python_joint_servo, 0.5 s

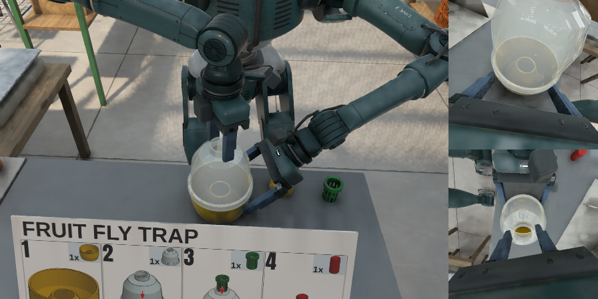R joints 119 30 -114 100 -66 79 132, 452 -119 172, 0 -1 -100, 94 33 0, 49. L joints 82 28 -103 98 -75 25 -31, 448 -72 44, 6 -79 -62, -100 -8 0, 110. Torso joints 328. Base. Camera 952 -184 643, -71 10 -69, 13 99 2
right.servo_j([2.085, 0.525, -1.994, 1.740, -1.160, 1.372, 2.309])
right.gripper.move(0.049)
left.servo_j([1.426, 0.495, -1.805, 1.717, -1.309, 0.435, -0.546])
left.gripper.move(0.110)
torso.move(0.328)
base.move(0.000, 0.000, 0.000)

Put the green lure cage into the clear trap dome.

right.servo_j([2.085, 0.525, -1.994, 1.741, -1.161, 1.371, 2.312])
right.gripper.move(0.065)
left.servo_j([1.432, 0.518, -1.803, 1.734, -1.306, 0.440, -0.546])
